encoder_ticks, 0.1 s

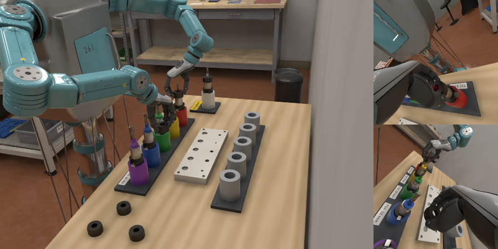R joints 68 50 -90 115 71 -43 -5, 385 -110 178, 0 0 -100, 34 94 0, 33, tips 15 22 124, 24 70 125, 7 71 125. L joints 75 48 -100 99 113 -76 -104, 324 206 154, 0 0 -100, 84 54 0, 33, tips 16 -23 124, 24 -70 125, 5 -71 125. Torso joints 477. Base. Camera 805 -1008 702, -31 83 -47, 95 32 -6
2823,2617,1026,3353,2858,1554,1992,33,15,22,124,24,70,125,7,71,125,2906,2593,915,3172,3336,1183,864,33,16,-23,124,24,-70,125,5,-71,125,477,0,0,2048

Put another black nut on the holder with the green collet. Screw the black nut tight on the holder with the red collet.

2841,2564,1044,3419,2787,1491,2133,18,17,51,115,22,57,122,6,55,120,2932,2493,881,3137,3289,1041,657,18,16,-53,114,22,-56,121,6,-56,120,477,0,0,2048
